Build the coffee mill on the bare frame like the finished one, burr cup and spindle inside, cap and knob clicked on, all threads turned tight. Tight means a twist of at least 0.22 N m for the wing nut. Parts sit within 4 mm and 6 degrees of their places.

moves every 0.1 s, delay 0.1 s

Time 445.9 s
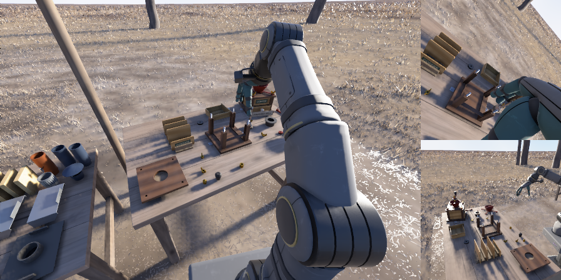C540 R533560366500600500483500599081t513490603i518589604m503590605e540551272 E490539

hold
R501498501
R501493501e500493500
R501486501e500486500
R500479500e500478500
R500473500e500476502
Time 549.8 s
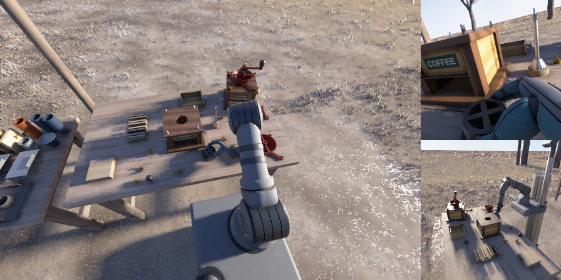C555 R507678360416553488485499599051t512508605i518571605m503573605e531582327 E489554

R501489500
hold
R501497500
hold
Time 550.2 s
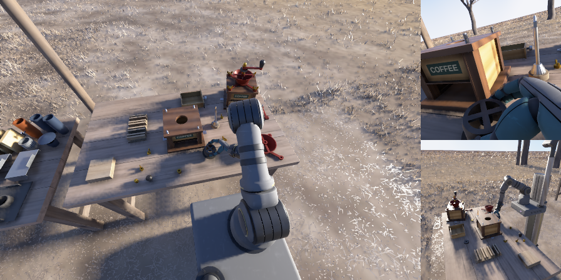C555 R507675359416553488485499599051t512508605i518571605m503573605e531579326 E489554

hold
R502492502501501495500
R504485504501501489500
R507479509502502483500
R511479512503502479500
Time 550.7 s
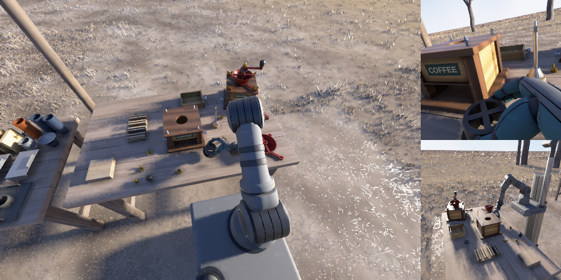C555 R508672360420559489486499599051t512508605i518571605m503573605e530576323 E489554

R514481516503503478500
R516484518503503477500
R517487519503503477500
R517489519503503477500
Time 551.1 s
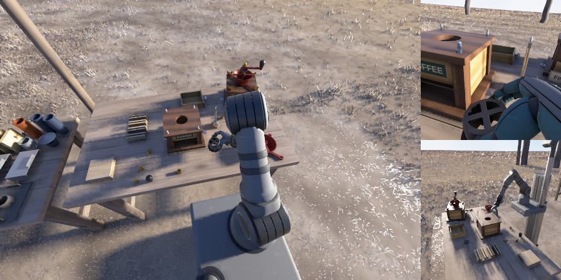C555 R513667366439579494489500599051t512508605i518571605m503573605e527564314 E489554

R518490520503503477500t505538490
R518492520502503477500e490491486
R517493520502502477500
R517494520502502477500
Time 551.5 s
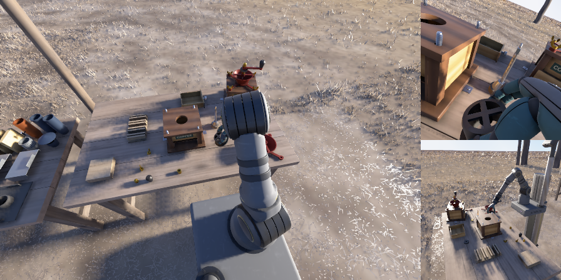C555 R520665373463593498492500600051t513508605i518571605m503572605e524560307 E489554

R517495521502503477500
R517496521502503477500
R517496521502503477500
R517497520501503477500
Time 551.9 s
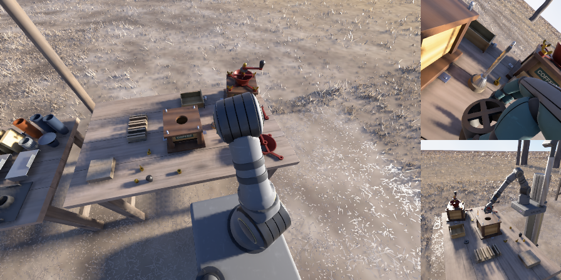C555 R527665380490600500495500600051t514508605i518571605m503572605e521559305 E489554

R517498520501503477500
R517500520501503477500
R517500521501503477500
R517501521501503477500
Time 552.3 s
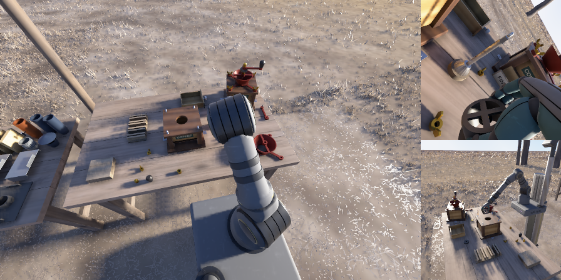C555 R534665387518598501499500600051t515507605i518571605m503572605e518562307 E489554

R518502521500503477500t501538489
R517503520500502477500
R517505520500502477500
R517506520500502477500
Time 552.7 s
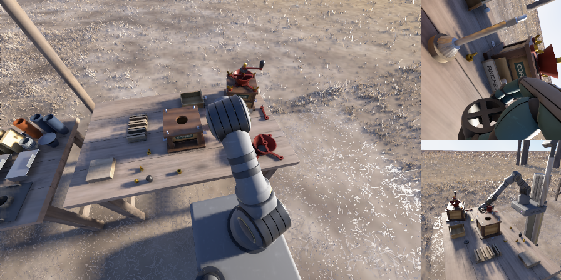C555 R542666396548588499502500600051t515508605i518571605m503572605e516569313 E489554

R516509520500503477500t499538490i499474495
R515511519499503477500
R513516516499503477500
R510519512499502479500
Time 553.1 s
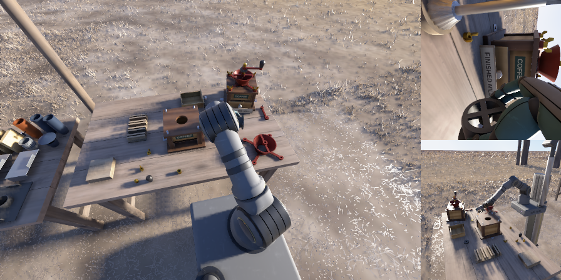C555 R548669401568573496506500600051t515508605i518571605m503572605e513578318 E489554

R506522506500501485500
R502521502
R501515500
R500507500500500500500
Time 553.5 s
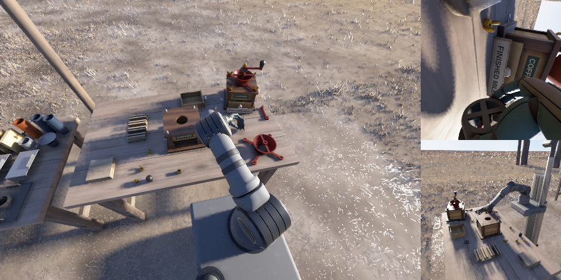C555 R550676404579561495507499600051t514508605i518571605m503572605e509590323 E489554

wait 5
R500498499
hold
Rt499538489
hold
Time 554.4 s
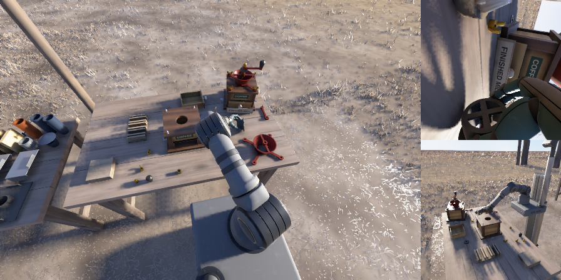C555 R550678404579561495507499600051t514508605i518571605m503572605e509592323 E489554

hold
R501501500497500497500
R501503500493500494500
R501505500492500493500
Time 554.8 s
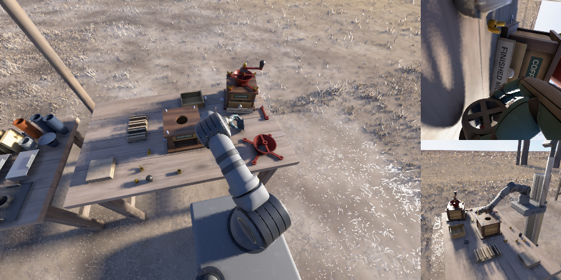C555 R550678404579561494507500600051t513508604i518571605m503572606e509592324 E489554

R501504500493500494500
R501502500496500496500
hold
hold
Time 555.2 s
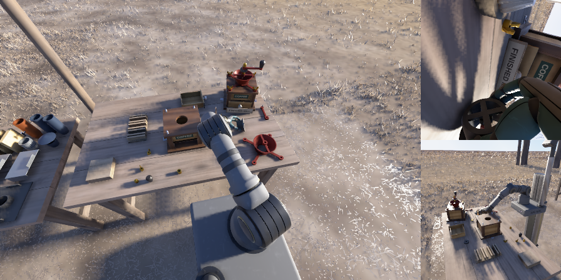C555 R551679403584553489508508599051t513508604i518571605m504572606e510596325 E489554

R500498500
hold
R500499500t500529494i499480497m501488497
Rt500510500i500493500m500496500
Rt500499500i500501500m500501500
Rt500499500i500501500
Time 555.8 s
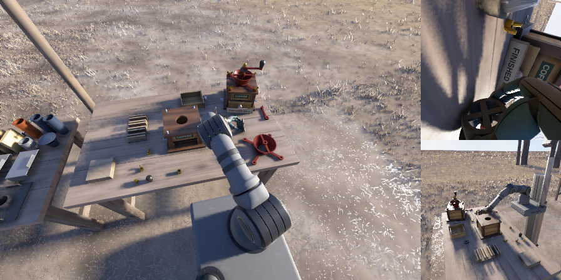C555 R551679404584553489508508599053t513506605i519571606m504573606e510596326 E489554

Rt500499500i500502500m500502500
R501499500t500499500i500502500m500502500
Rt500495500i499505500m500506500
Rt500490500i499512500m500510500
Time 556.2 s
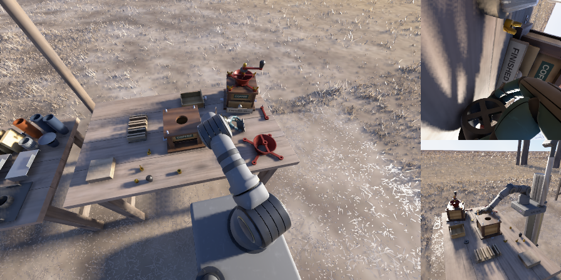C555 R551679404584553489508508599058t513504604i519574606m504575606e510596326 E489554

R500499500500500501500t500488500i499516498m500513500
R500499499502500505500i499511498m500508500
R501498499503500510500t500497500i500501500m500503500
R502498499505500515500i500497501m500499499
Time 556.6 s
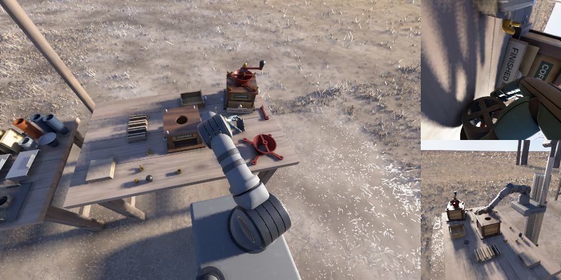C555 R551679404583555489508508599081t513492604i518589604m504587606e511595325 E489554

R503497499506500519500i500496501
R503497499506500522500e512476496
R503497499506500523500
R503497499504500523500
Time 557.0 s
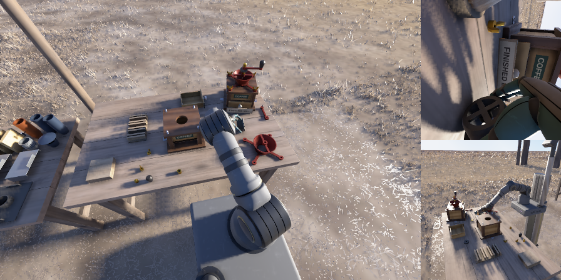C555 R551679404570571494506502600081t513493604i518585605m504586605e513588324 E489554

R503497500503501523500
R503497500501500523500
R503498500501500524500
R504498499501500524500
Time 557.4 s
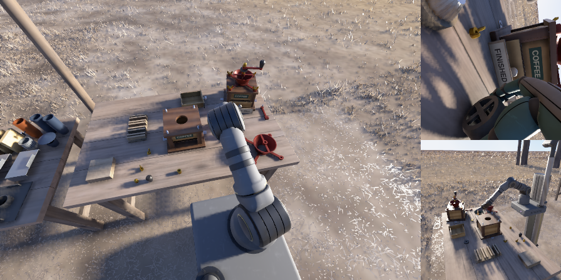C555 R551678404547588497507500600081t513492604i518585605m504586605e519581323 E489554

R504498500501500524500
R504499500501500523500
R504499500501500523500
R504500499501500523500
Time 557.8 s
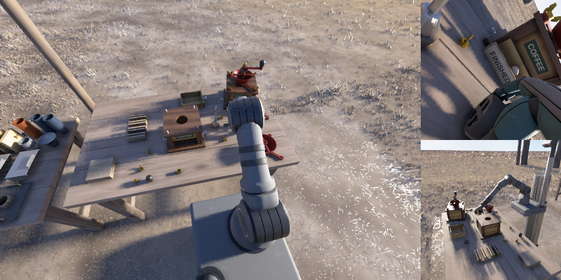C555 R551678403520598498507500600081t513492604i518585605m504586605e532576324 E489554

R504499499502500524500
R504498500502500523500
R504496501502500522500
R504495501501500518500
